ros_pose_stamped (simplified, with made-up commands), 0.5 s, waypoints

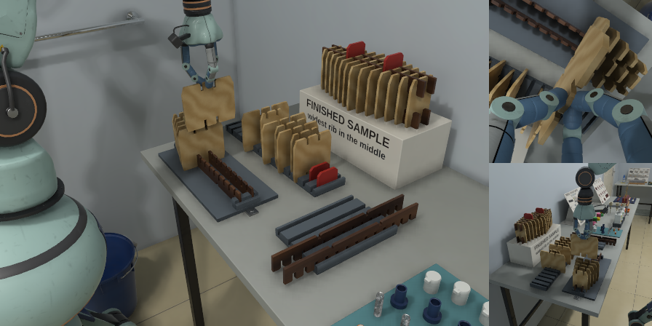R 410 13 232, 0 -2 -100, 26 97 -2, 1, tips 0 -11 146, 6 5 145, -5 5 146. Base. Camera -194 -730 579, 59 62 -52, 70 -71 -5
pose: {position: {x: 0.4101, y: 0.0129, z: 0.2315}, orientation: {x: 0.130, y: 0.991, z: -0.012, w: 0.003}}
gripper: {position: 0.0010}
thumb: {thumb_x: 0.0000, thumb_y: -0.0112, thumb_z: 0.1464}
index: {index_x: 0.0058, index_y: 0.0049, index_z: 0.1449}
middle: {middle_x: -0.0045, middle_y: 0.0049, middle_z: 0.1456}
base: {forward: 0.0000, left: 0.0000, turn_left: 0.000}

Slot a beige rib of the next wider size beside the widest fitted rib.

pose: {position: {x: 0.3854, y: 0.0114, z: 0.1242}, orientation: {x: 0.130, y: 0.992, z: -0.009, w: 0.002}}
gripper: {position: 0.0169}
thumb: {thumb_x: 0.0000, thumb_y: 0.0104, thumb_z: 0.1332}
index: {index_x: -0.0164, index_y: -0.0092, index_z: 0.1271}
middle: {middle_x: 0.0177, middle_y: -0.0108, middle_z: 0.1265}
